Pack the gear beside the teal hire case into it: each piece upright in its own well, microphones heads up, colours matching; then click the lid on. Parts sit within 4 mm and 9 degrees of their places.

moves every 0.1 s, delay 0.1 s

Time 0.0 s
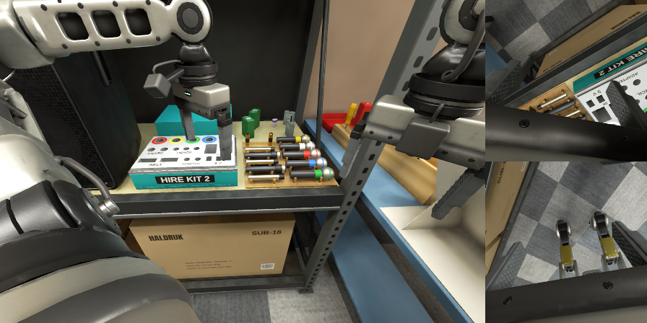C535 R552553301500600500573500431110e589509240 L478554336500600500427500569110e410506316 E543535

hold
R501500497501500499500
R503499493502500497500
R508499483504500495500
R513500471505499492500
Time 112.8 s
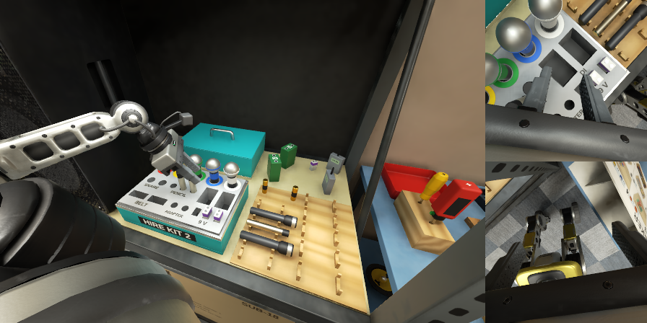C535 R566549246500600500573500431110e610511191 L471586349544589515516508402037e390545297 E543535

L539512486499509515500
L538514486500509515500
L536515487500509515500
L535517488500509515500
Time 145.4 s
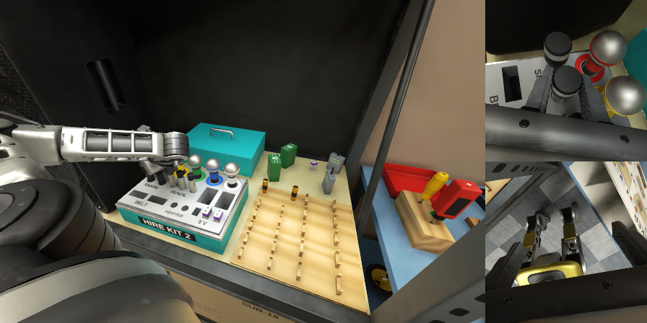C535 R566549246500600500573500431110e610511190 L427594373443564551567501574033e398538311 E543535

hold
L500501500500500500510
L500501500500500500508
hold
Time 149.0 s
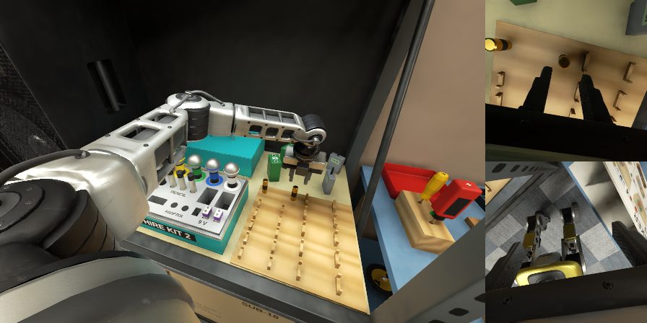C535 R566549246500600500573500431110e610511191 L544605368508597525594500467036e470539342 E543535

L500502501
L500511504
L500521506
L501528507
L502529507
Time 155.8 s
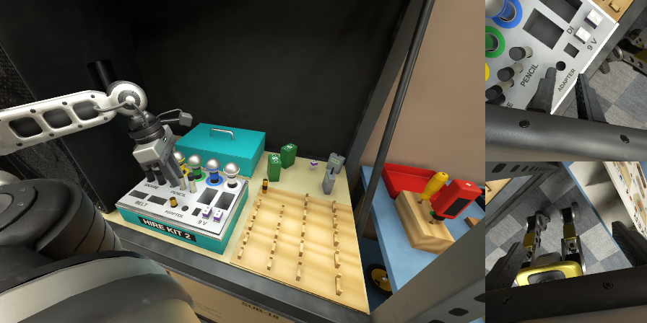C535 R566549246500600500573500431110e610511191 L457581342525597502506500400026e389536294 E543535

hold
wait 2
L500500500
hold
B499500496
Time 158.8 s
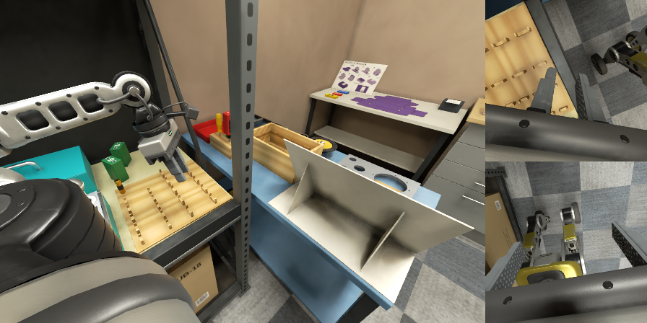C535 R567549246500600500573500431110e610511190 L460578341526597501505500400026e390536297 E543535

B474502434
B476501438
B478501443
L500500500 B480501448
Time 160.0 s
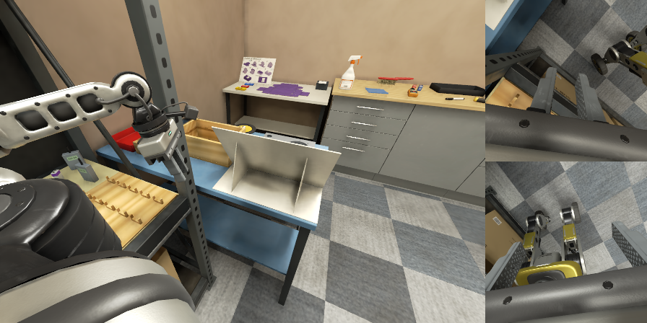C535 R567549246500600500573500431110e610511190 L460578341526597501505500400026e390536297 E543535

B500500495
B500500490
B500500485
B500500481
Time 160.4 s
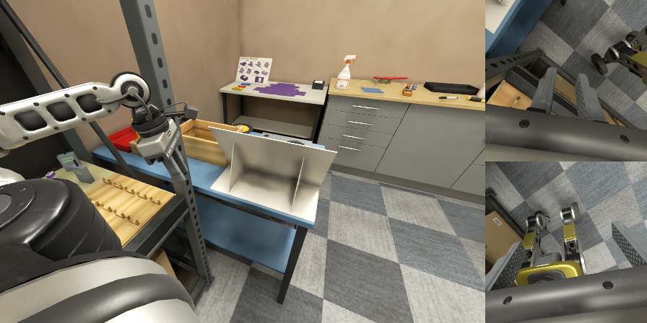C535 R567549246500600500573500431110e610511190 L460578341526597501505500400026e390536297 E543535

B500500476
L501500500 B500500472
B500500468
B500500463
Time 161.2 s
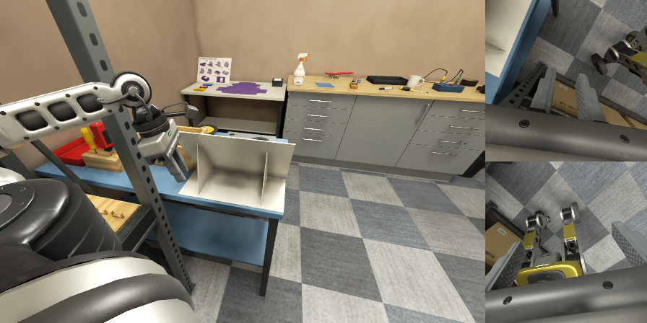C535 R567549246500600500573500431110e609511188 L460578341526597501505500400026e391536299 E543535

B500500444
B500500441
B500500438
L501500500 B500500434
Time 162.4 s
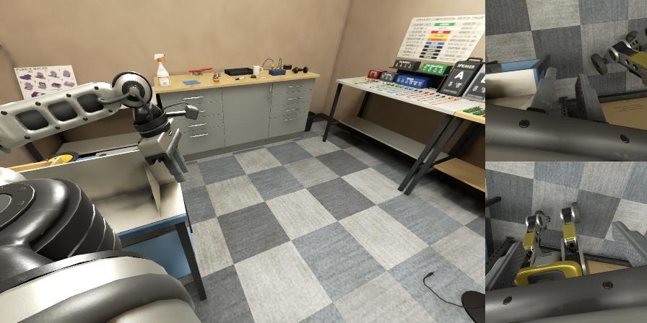C535 R567549246500600500573500431110e610511190 L460578341526597501505500400026e390536297 E543535

B500500417
B500500416
B500500415
B500500415
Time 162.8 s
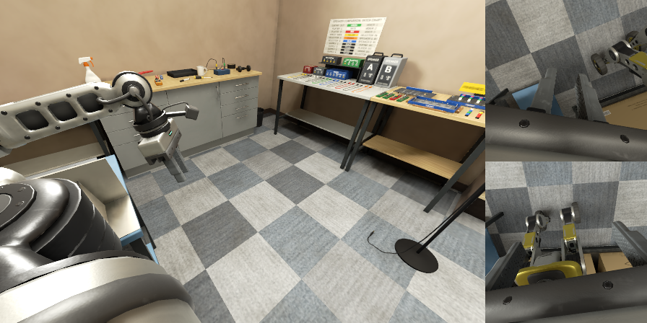C535 R567549246500600500573500431110e610511190 L460578341526597501505500400026e390536297 E543535

B500500415
B500500416
B500500416
B500500417
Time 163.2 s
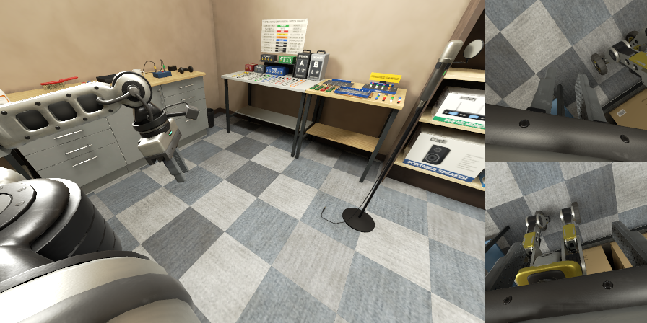C535 R566549246500600500573500431110e610511190 L460578341526597501505500400026e390536297 E543535

B500500418
B500500419
B500500420
B500500422
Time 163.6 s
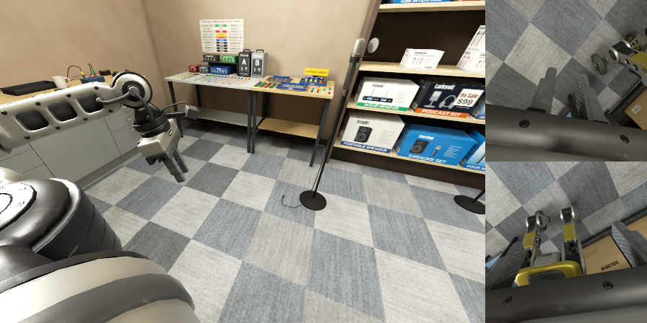C535 R566549246500600500573500431110e609511187 L460578341526597501505500400026e392536300 E543535

B500500425
B500500427
B500500429
B500500432
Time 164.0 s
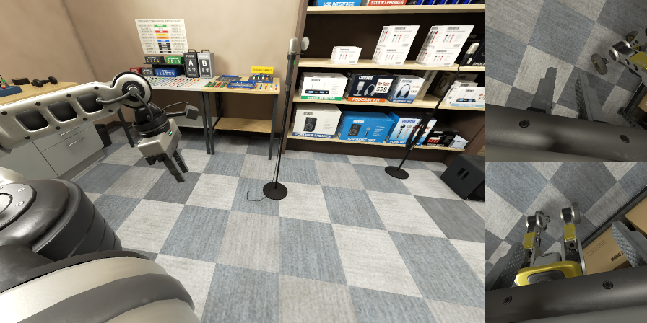C535 R566549246500600500573500431110e610511190 L460578341526597501505500400026e390536297 E543535

B500500435
B500500438
B500500441
B500500444
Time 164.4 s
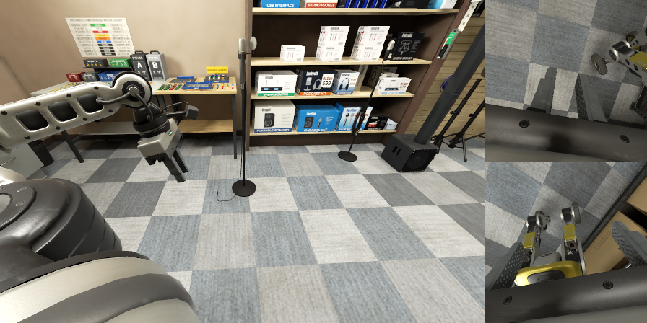C535 R566549246500600500573500431110e610511190 L460578341526597501505500400026e390536297 E543535

B500500448
L499500500 B500500452
B500500456
B500500460
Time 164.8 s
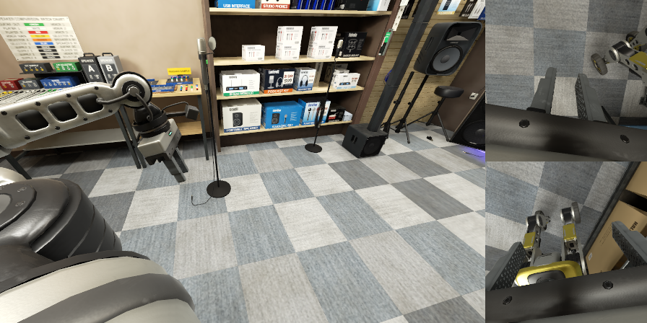C535 R566549246500600500573500431110e609511188 L460578341526597501505500400026e391536299 E543535

B500500464
B500500468
B500500472
B500500477
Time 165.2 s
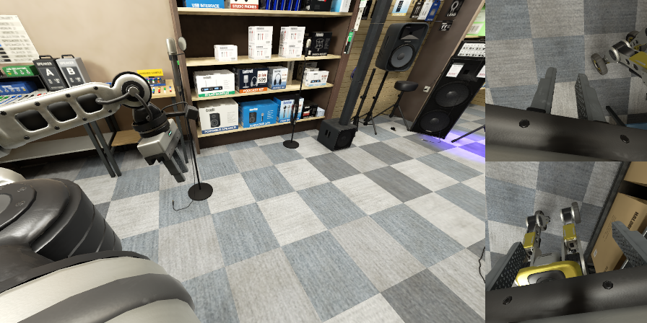C535 R566549246500600500573500431110e609511189 L460578341526597501505500400026e391536298 E543535

B500500482
R500500501 L499500500 B500500486
B500500491
B500500496
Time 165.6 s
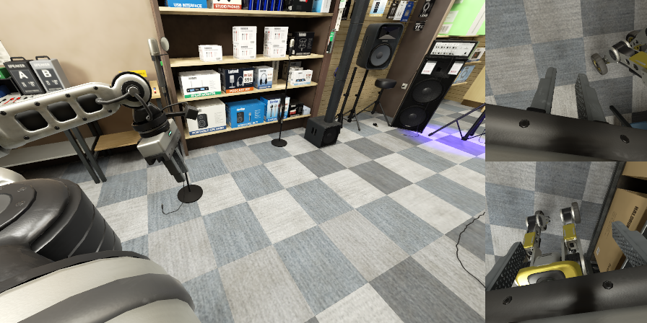C535 R567549246500600500573500431110e610511190 L460578341526597501505500400026e390536297 E543535

B497500499
B488500500
R499500499 B476500500
B465500500
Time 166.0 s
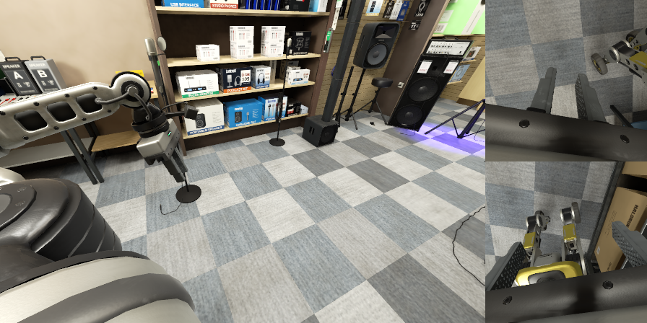C535 R566549246500600500573500431110e608511189 L460578341525597501505500400026e388536295 E543535

B455500499
B448500499
B442500500
B438500500
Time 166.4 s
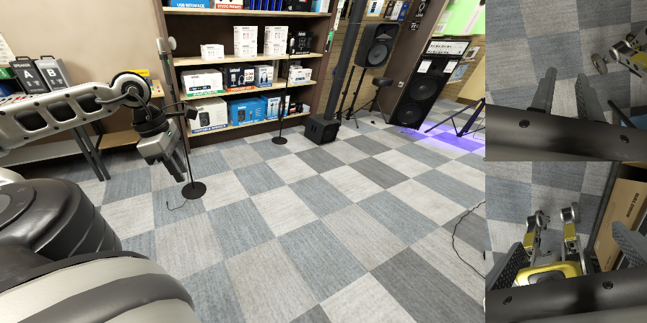C535 R566549246500600500573500431110e609511190 L460578341526597501505500400026e390536296 E543535

B436500500
B437500500
B441500499
B446500499
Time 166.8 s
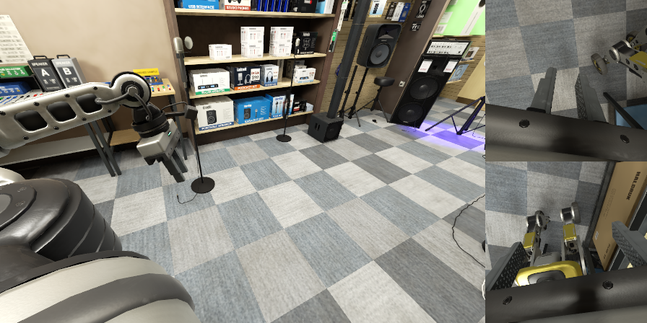C535 R566549246500600500573500431110e608511188 L460578341526597501505500400026e388536295 E543535

B453500500
B462500500
B472500500
B483500500
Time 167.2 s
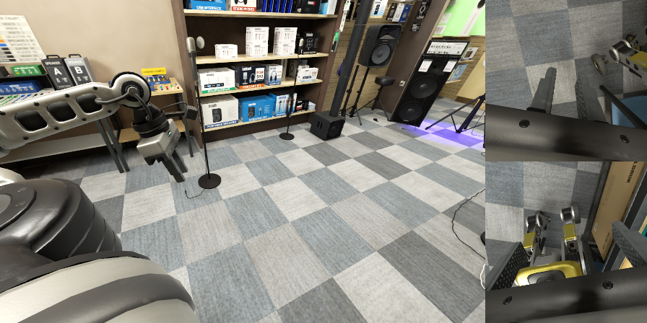C535 R567549246500600500573500431110e609511190 L460578341526597502505500400026e389536296 E543535

B493500499
B500500493
B501500482
B500500470
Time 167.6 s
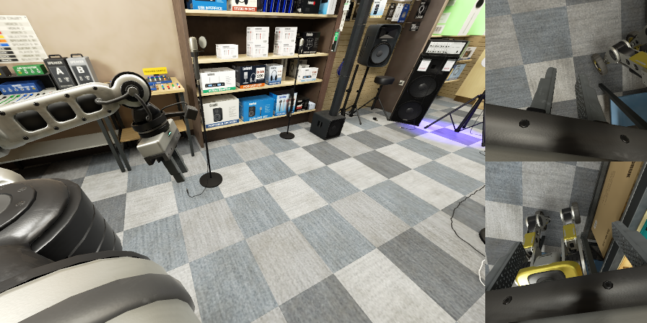C535 R567549246500600500573500431110e610511190 L460578341526597501505500400026e390536297 E543535

B499500459
R500500499 L501500500 B500500449
B500500440
B500500434
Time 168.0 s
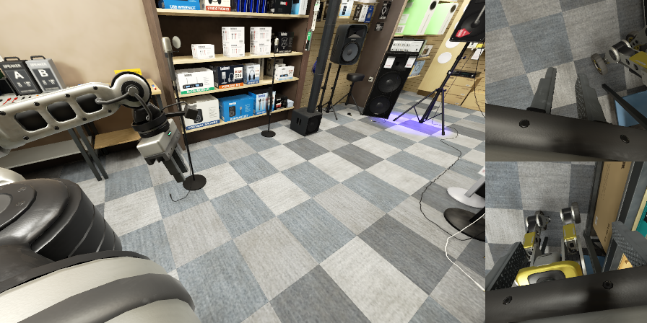C535 R567549246500600500573500431110e610511190 L460578341526597501505500400026e390536297 E543535

B499500429
B499499426
B500500425
B500500426
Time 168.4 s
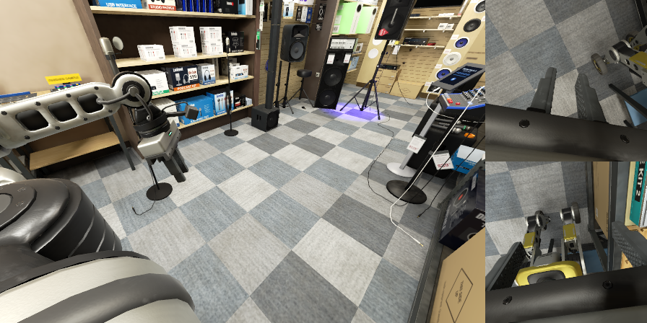C535 R567549246500600500573500431110e610511190 L460578341526597501505500400026e390536297 E543535

R500500500 B500500428
B500500433
B500500440
B500500448
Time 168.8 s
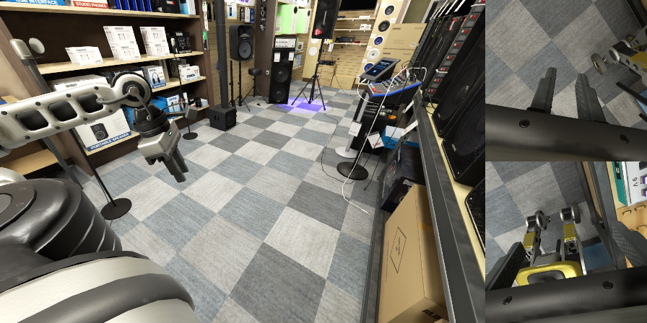C535 R567549246500600500573500431110e610511190 L460578341526597501505500400026e390536297 E543535

B500500458
B500500468
R500500501 B500500480
L499500500 B500500491
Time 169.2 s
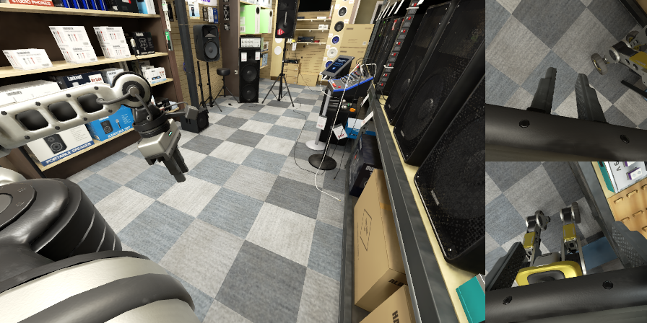C535 R567549246500600500573500431110e610511190 L460578341526597501505500400026e390536297 E543535

R499500501
L499500500
hold
hold
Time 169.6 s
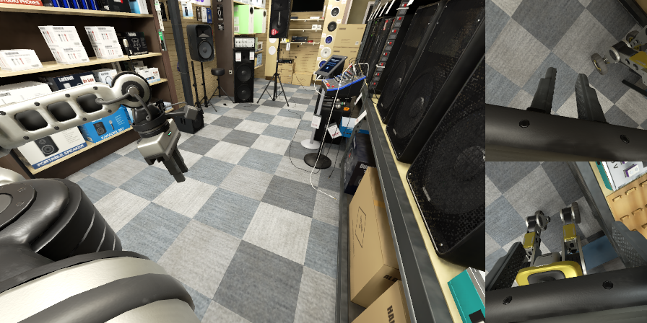C535 R566549246500600500573500431110e610511191 L460578341526597501505500400026e390536297 E543535

E499500
E489500
E468500
E440501
E410501
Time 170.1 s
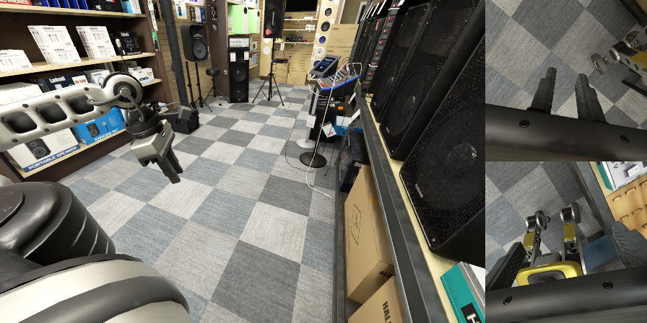C535 R566549249500600500576500435110e611511196 L455578339526597503510500401026e387536292 E541535

E384501
E362501
E347502
E338502
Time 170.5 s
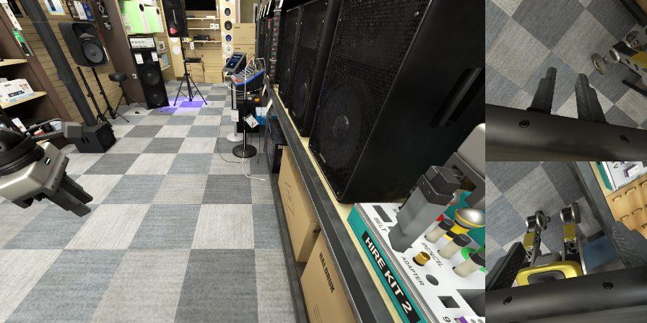C535 R549549277500600500597500475110e614511250 L410578309522597514553500415026e370536236 E514536

E337502
E342501
E355501
E374501
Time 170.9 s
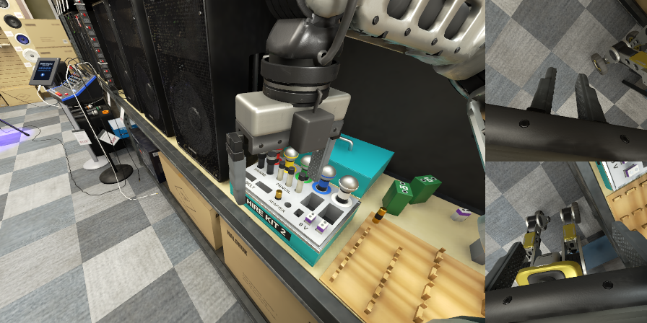C536 R499549300500600500585500552110e563511327 L379578222505597525598500479026e403536143 E468536

E400501
E429501
hold
hold
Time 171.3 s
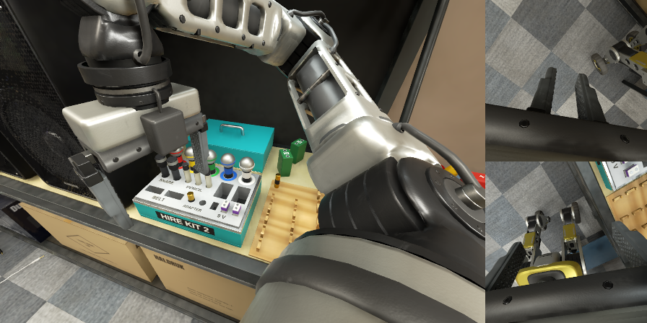C536 R469549294500600500556500583110e516511346 L392578173494597525598500522026e448536111 E444536

hold
hold
hold
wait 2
R501501505500502501500
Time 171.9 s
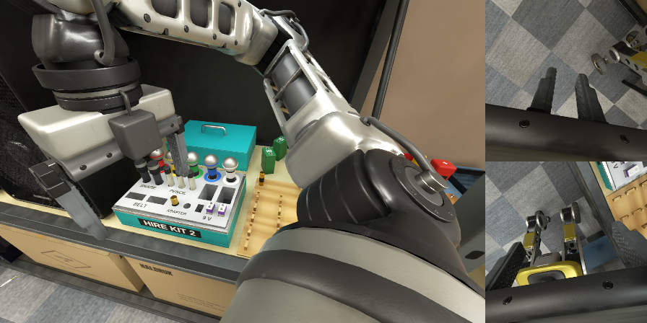C536 R466549293500600500553500585110e512511346 L394578170494597525597500525026e452536110 E442537

R502503511499505501460
R505507522498508502460
R508512532497512504460
R511515539496515504460
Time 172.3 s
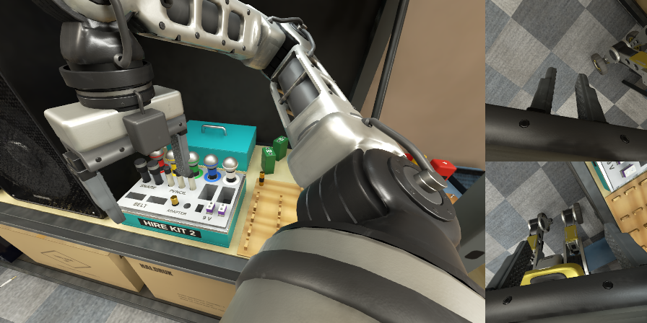C536 R468551300497600498561503579068e523517349 L394578170494597525597500525026e452536110 E442537

R513516542495516504468
R515517543495516504500
R517517543495517504500
R519517543495517503500
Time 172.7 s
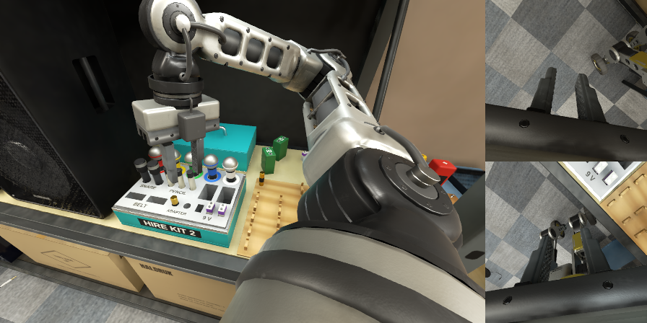C536 R473558316490599492576512564036e541526349 L394578170494597525597500525026e452536109 E442537

R521517542495517502500
R522517541495517501500
R523517540494517501500
R525517540494517500500
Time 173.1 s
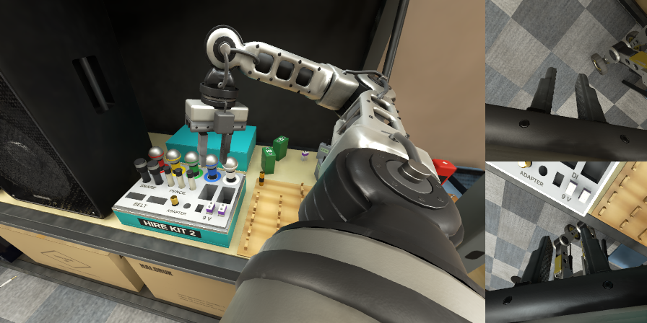C536 R482565335484598487589520541036e560534343 L394578170494597525597500525026e452536110 E442537

R526517539495517499500e522508485
R527517537495516499500
R528516536495516498500
R529517535495517497500
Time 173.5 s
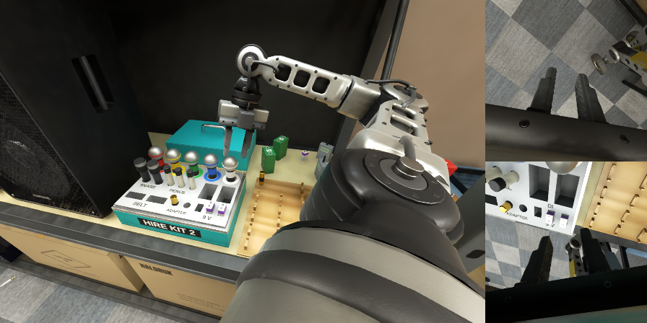C536 R494572352480596483596522514036e570536336 L394577170494597525597500525026e452536110 E442537

R529518535495517497500e506504494 Le500500499
R529519534495517496500e503504496
R529519532496517495500e501501499
R528521530496517495500e500499500
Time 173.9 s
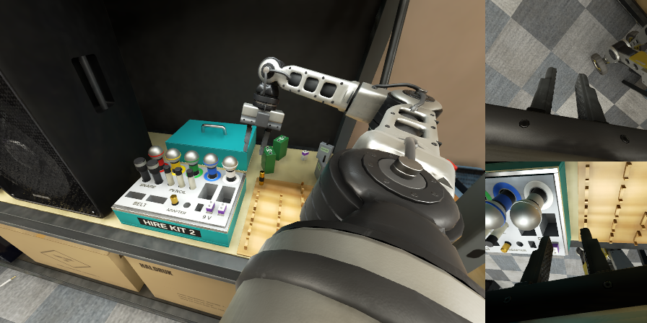C536 R507580368480596480598518487036e573538333 L394577170494597525597500525026e452535110 E442537

R527523529497517495500
R523526529497516494500
R517530526497516494500
R506532520498515495500
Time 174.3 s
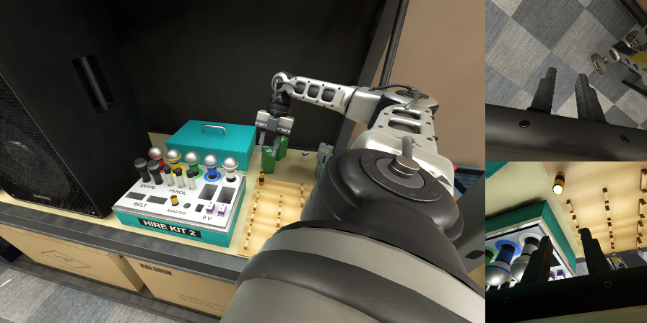C536 R520593382483596478591507459036e570537336 L394577170494597525597500525026e452535110 E442537

R497530514499513495500
R493522509499510496500
R493513504499506498500
R496505501500503499500
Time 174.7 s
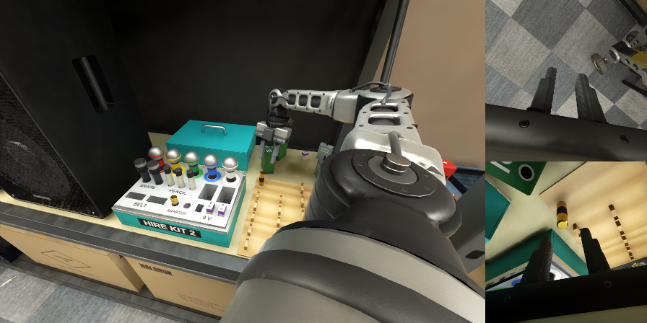C536 R519604388485596478582500443036e565537340 L394577170494597525597500525026e452535109 E442537

R499501500
hold
hold
R498511498
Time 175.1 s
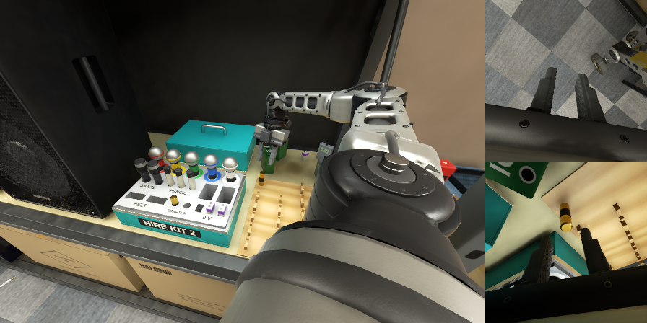C536 R519605388485597479581500442036e565537340 L394577170493597525597500525026e452535110 E442537

R496522495500500501500
R495527494
R495528493
R496521495
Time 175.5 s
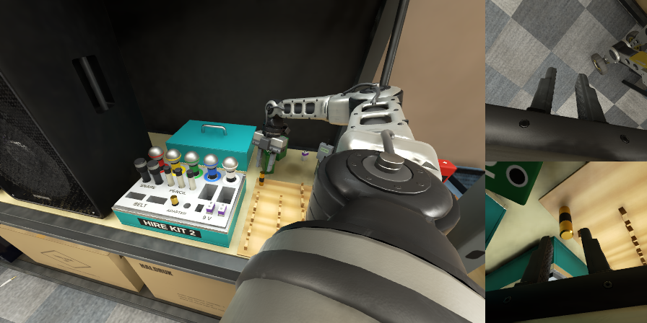C536 R517613386484596479581500442036e563537341 L394577170494597525597500525026e452535110 E442537

R498512497
R500505499
hold
hold
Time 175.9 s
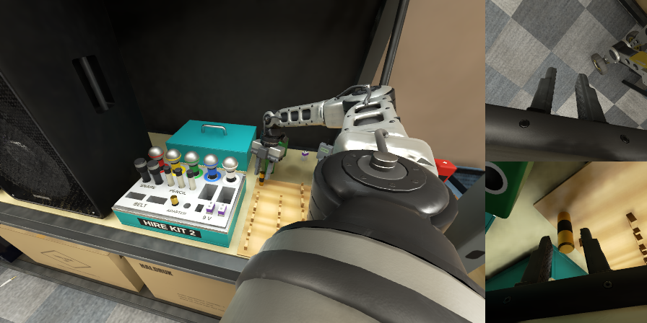C536 R516619385484597479581500442036e562538342 L394577170494597525597500525026e452535110 E442537

R499500500500500500464
hold
R500500500
hold
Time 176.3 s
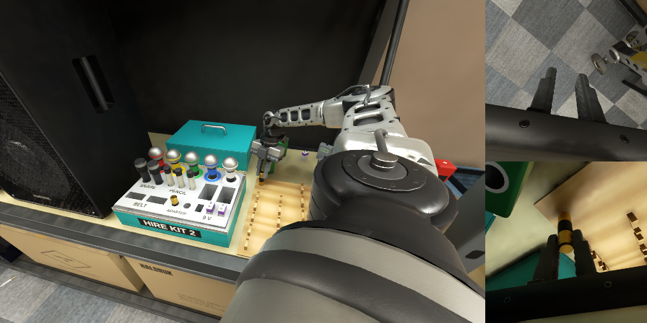C536 R516619385484596479581500442018e562538342 L394577170494597525597500525026e452535110 E442537

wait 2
R500497500
R500492500
R498481498500504500500
R496470494499509499500
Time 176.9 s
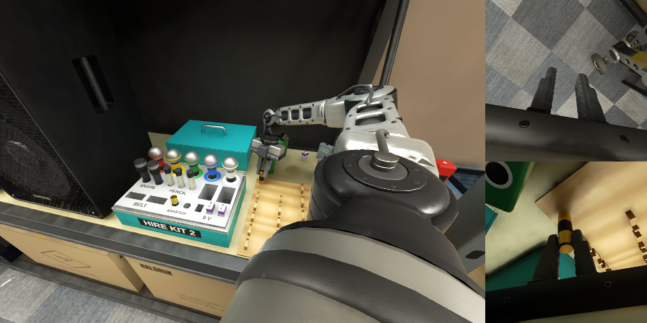C536 R516617385484597479581500441018e563537341 L394577170494597525597500525026e452535109 E442537

R493462488498514499500
R489458482498517499500e516500488
R485459478498518498500e514503488
R482460476499518498500
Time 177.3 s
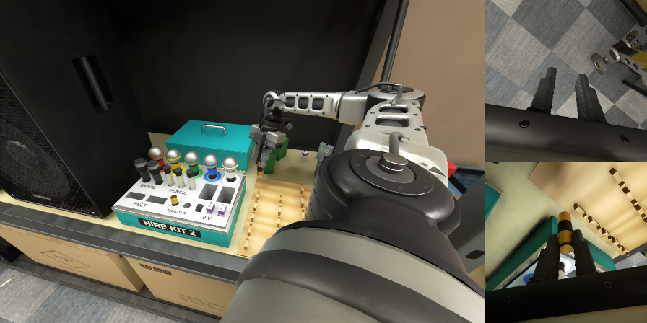C536 R511597377481597482563497422018e571537336 L394577170494597525597500525026e452535110 E442537

R479463474499518499500
R475467472499518499500
R470472470499519499500
R465477470499519499500
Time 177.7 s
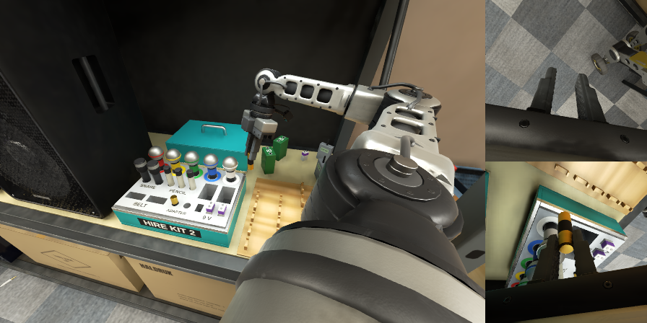C536 R502584367479597486542496409018e573537334 L394577170493597525597500525026e452535110 E442537

R461486470499518500500
R458495472500518500500
R457506475501518500500
R456514477501518501500
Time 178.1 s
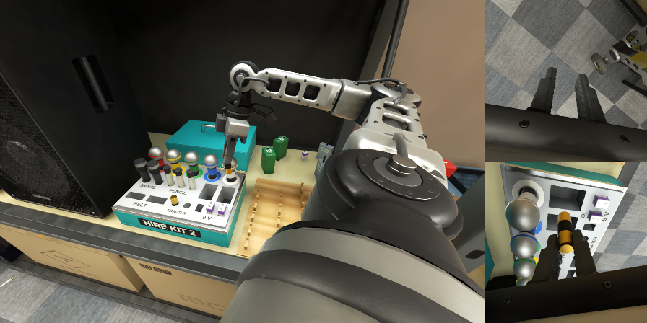C536 R484579354477597493515496401018e567536338 L394577170493597525597500525026e452535110 E442537

R457521480501518501500
R459526483502517501500e465498517
R462527485502515501500e465498515 Le500500499
R467524487501514502500e467501512
